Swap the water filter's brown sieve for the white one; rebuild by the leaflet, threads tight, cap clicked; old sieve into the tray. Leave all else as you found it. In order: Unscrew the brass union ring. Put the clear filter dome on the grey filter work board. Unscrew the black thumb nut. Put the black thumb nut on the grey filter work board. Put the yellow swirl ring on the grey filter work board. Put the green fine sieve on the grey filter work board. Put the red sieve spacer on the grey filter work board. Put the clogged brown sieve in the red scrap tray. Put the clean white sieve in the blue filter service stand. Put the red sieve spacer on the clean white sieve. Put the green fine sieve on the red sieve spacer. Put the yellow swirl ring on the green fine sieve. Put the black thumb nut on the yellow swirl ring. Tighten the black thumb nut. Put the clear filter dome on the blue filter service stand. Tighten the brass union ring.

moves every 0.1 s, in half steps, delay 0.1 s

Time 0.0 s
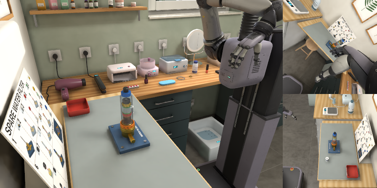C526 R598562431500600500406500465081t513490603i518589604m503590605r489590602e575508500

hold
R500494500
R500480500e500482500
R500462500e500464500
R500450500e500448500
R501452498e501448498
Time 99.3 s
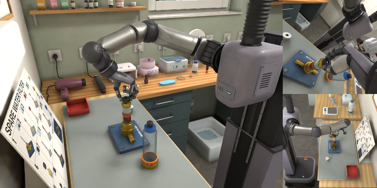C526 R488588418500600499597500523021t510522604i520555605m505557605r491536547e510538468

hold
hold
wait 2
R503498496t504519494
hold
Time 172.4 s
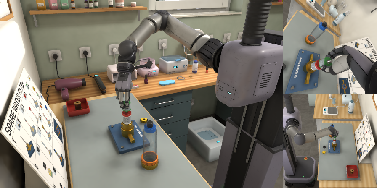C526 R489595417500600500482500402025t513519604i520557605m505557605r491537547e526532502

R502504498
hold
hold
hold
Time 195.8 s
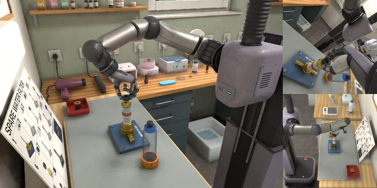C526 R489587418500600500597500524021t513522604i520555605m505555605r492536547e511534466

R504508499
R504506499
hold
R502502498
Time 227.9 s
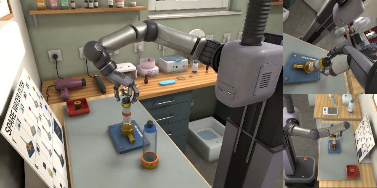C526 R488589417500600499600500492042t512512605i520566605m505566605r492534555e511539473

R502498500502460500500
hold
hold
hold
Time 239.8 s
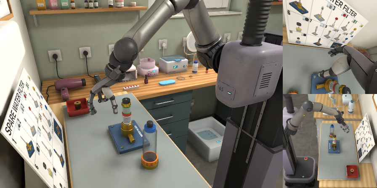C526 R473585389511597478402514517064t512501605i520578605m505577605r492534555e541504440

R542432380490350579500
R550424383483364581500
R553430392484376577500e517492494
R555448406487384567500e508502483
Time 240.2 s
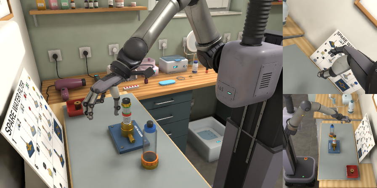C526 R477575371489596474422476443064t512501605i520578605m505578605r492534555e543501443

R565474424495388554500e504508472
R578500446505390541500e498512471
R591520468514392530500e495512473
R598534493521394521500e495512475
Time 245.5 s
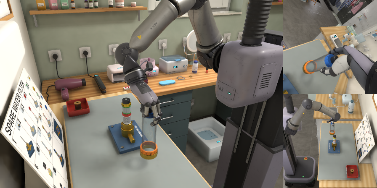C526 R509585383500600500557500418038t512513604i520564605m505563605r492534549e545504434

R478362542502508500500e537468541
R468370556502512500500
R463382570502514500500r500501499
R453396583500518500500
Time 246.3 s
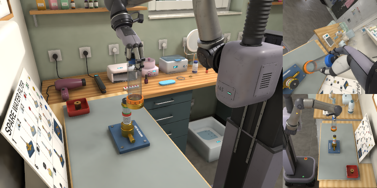C526 R496551404500600500544500410038t512513604i520564605m505563605r492536547e552496448

R453500585500518500500e481504522
R468510556
R484510530
hold
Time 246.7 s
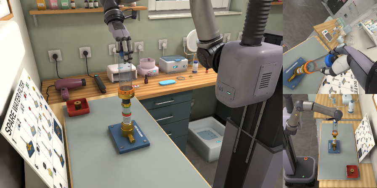C526 R488551417500600499536500407038t512513604i520564605m505563605r492536547e548497452

R499500504502502500500
R502498500
hold
hold
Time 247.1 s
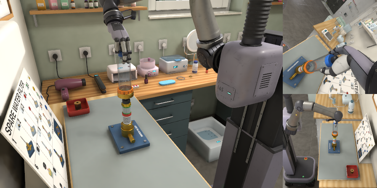C526 R488551418500600500535500407038t512513604i520564605m505563605r492536547e548497452

hold
hold
hold
R504510499
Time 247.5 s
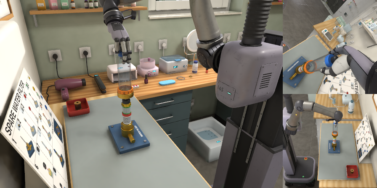C526 R488551418500600500535500406038t512513604i520564605m505563605r492536547e548497452

R504526499
R504554499
R504580499
R502606500
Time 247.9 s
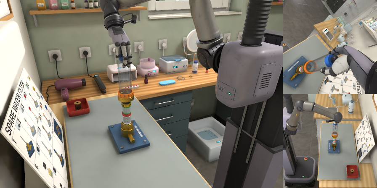C526 R488556418500600500535500406038t512513604i520564605m505563605r492536547e548497452

R502622500e464516499
R502614500
R504594499
R504560499
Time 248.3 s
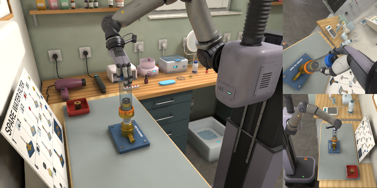C526 R488574418500600500535500406038t512513604i520564605m505563605r492536547e544499451

hold
hold
R504502499
hold
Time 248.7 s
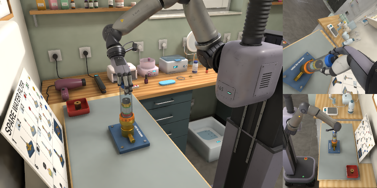C526 R489579418500600500535500406038t512513604i520564605m505563605r492536547e541500451

hold
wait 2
R502502498500498500500
R502506498
R502508498
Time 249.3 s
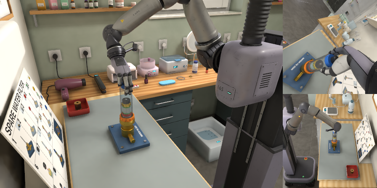C526 R489580418500600500536500407038t512513604i520564605m505563605r492536547e541500451

R502510498
R502512498
R502512500
R502512500
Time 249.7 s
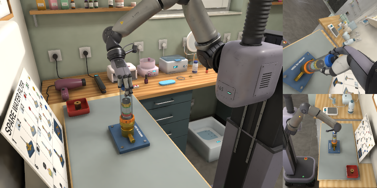C526 R489581418500600500536500407038t512513604i520564605m505563605r492536547e540501451

R502512498
R502514498
R502514498
R502514498
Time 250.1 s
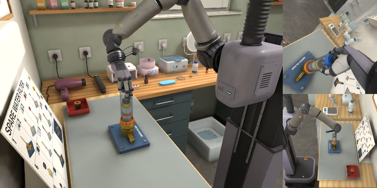C526 R489584418500600500536500407038t512513604i520564605m505563605r492536547e539502451

R502514498
R502514498
R502514500
hold
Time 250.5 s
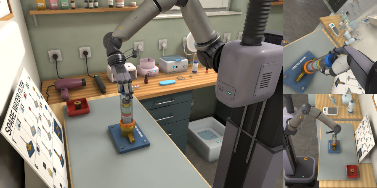C526 R489586418500600500536500407038t512513604i520564605m505563605r492536547e538503450

Rt501527493
hold
hold
R502500498t501520496i499489498m500490497
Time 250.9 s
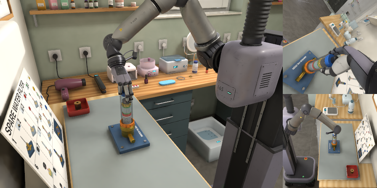C526 R489587418500600500536500407038t512513604i520564605m505563605r492536547e537503450

Rt501507499i500496499m500496499
Rt500499500i500501500m500501500
Rt500498500i500502500m500502500
Rt500497500i500504500m500503500
Rt500496500i500504500m500504500
Rt501490500i500512500m500512500r500499504
Rt501487500i500515500m500515500
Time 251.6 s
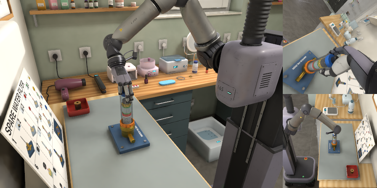C526 R489588418500600500536500407046t512509604i520567605m505567605r492536547e537503450

Rr500499504
Rr500499504
Rr500499504
Rr500499504
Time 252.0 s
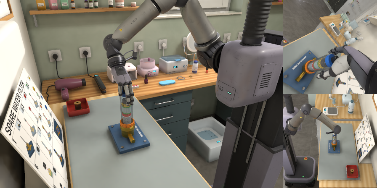C526 R489588418500600500536500407073t512496604i520582605m505581605r492535552e537503450

hold
R502496498t500501500
R500494498500500498500
R498492498506500483500
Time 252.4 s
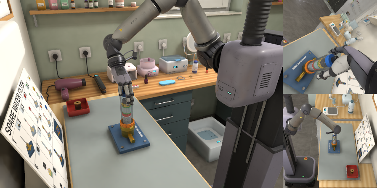C526 R489588418500600500536500407073t512496604i520582605m505582605r492534555e537503450

R494492497515498460500e456540478
R489502494528498427500e416584463
R485520492539496400500e385636457
R485560492542496395500
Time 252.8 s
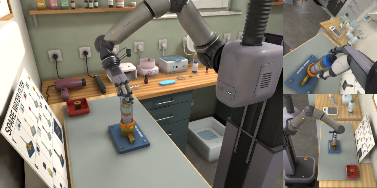C526 R488587417529595511537499407073t513497604i520582605m505582605r492534555e527513446

R487600494539494404500
R494634497529494431500
R502650500520494456500
R506634501511496477500
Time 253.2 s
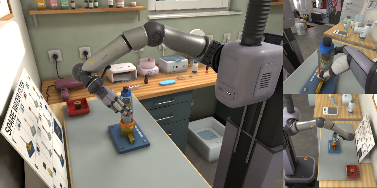C526 R487600417563573527539499408073t513497604i520582605m505582605r492534555e514536441

R506606501
R504566499
hold
hold
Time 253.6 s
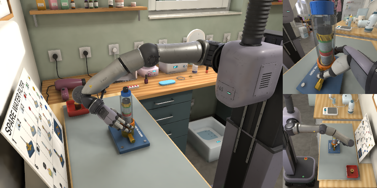C526 R488617417568567530541500409073t513497604i520582605m505582605r492534555e510556440

hold
hold
hold
R502498500500502500500t500504500i500496500m500496500
R502498500500504500500t500512500i500488500m500488500
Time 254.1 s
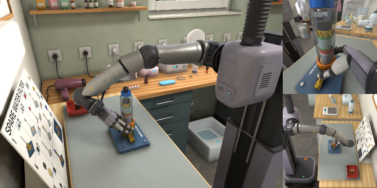C526 R488617417568567530541500409073t513497604i520582605m505582605r492534555e510556440

R502498500500510500500t500512500i500488500
R502498502500516500500t500511500i500489500m500488500
R501498504500534500500t500501500i500501500m501500500
R499498508500554500500t501509500i499498500m500496499r500500498e497442538
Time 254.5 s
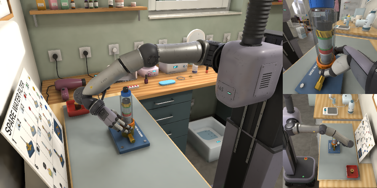C526 R488617417570567526536500407053t512506605i520572605m505572606r492534555e510555441

R499498510500582500500t501518499i499494500m500493498e500414559
R500498512500606500500t502520498i499491500m499490498r500500497
R504498515500624500500t501521497i499488499m499487498
R506498515500632500500i499488499r500500498
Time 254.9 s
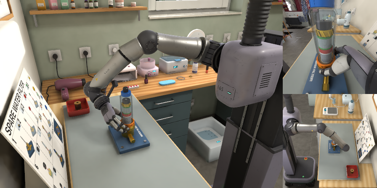C526 R487618418574567495494499400052t513508605i520572606m505573605r492534553e509545448

R508498513502636500500r500500498
R511498511502636500500t501522497r500500498
R513498512502628498500
R515498510500618498500i500492499m500491498r500500498e539448600
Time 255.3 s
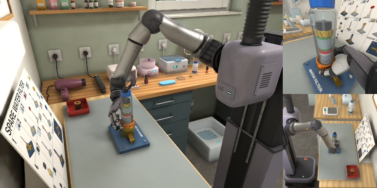C526 R487617418547567443424498435052t513506605i519570605m504570605r492534551e516525464

R515498506501608496500e531464571
R516498502501604496500e522472519
R516498500501604496500t501525496r500501498e513476461
R516500500502610498500e507482416
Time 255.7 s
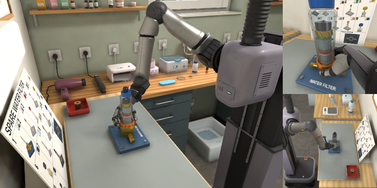C526 R488617418515566426402499480052t511506605i520570605m504571605r492534549e519521472

R514500500504616501500t504524497e504492390
R514500498506620501500e504502377
R512502498506622501500t506523497m501489498r500501499
R513500496504626503500
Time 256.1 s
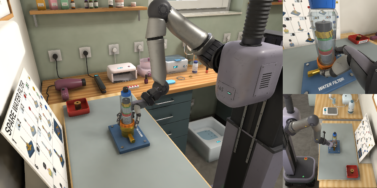C526 R489617418472566431408501539052t510507604i520571605m504572605r492535548e520518458

R511500491504630503500
R512500487502634502500
R510500485502636500500
R508500483500638500500
